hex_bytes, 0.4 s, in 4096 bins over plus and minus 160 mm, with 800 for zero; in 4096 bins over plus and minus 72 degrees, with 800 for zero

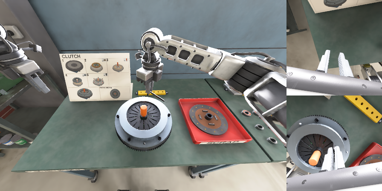R 27 300 333, 0 100 0, 67 0 75, 5. L -418 261 299, 0 100 0, 94 -1 -35, 24. Base. Head 0 45. Camera 494, 0 71 71, 100 0 0

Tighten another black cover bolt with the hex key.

9105967F98048072DAFFF800800800800800800C8E800800800800800
